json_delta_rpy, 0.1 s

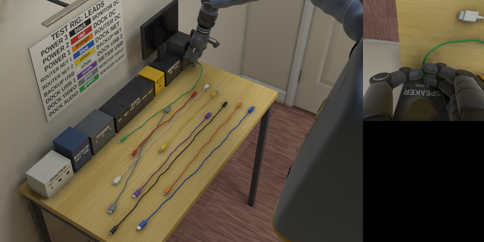R 902 -704 43, 22 4 -97, -5 100 3, 1, tips 0 -13 158, 15 8 160, -15 12 161. Base. Camera -13 810 1370, 39 -61 -69, -84 -55 0

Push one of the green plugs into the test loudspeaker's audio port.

{"arm": {"grip": 0.00}}
